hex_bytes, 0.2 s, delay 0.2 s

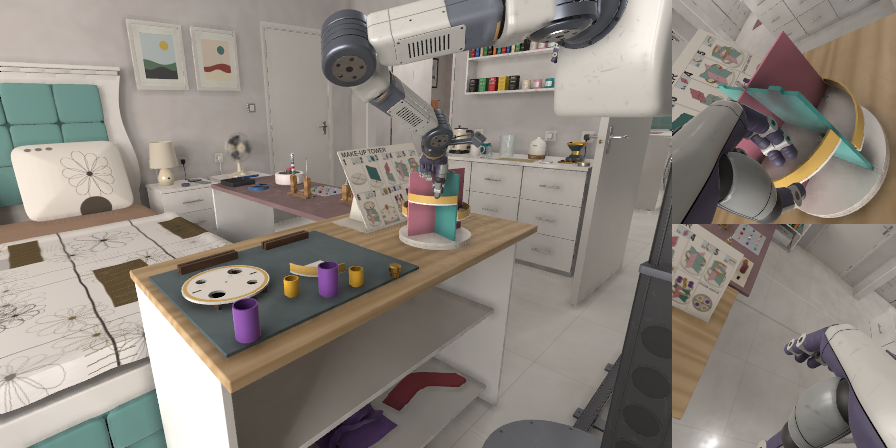R 729 -139 1247, 0 100 0, -51 0 86, 96, tips 15 -12 123, 21 106 124, 4 106 125, -13 107 122, -28 104 102. L 281 226 1044, 2 99 16, -28 16 -95, 23, tips 15 -28 125, 23 -66 125, 6 -66 125, -10 -40 64, -22 -39 57. Base. Camera 403, -1 29 96, 100 3 0

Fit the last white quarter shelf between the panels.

8008008008008008000008008008008008008008008008008008008008008008006E88DC79E7C37A1528C3E800800800800800800800800800800800800800800800800800800
